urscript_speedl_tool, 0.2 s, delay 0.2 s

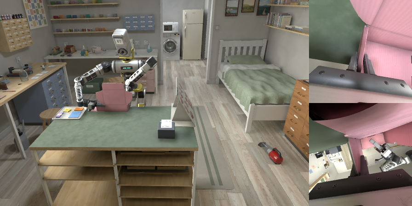R -471 821 1729, 99 16 -4, 5 -5 100, 2. L -262 851 1791, -5 81 -58, -100 -2 6, 17. Base. Camera 1704, -1 42 91, 100 3 0

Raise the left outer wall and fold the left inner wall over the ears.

speedl(in_tool([0.000, 0.000, 0.000, 0.00, 0.00, 0.00]), a=5) # right
rq_move(255) # right
speedl(in_tool([0.002, 0.001, -0.001, 0.01, -0.03, 0.00]), a=5) # left
rq_move(243) # left
set_base([0.000, 0.000, 0.00])
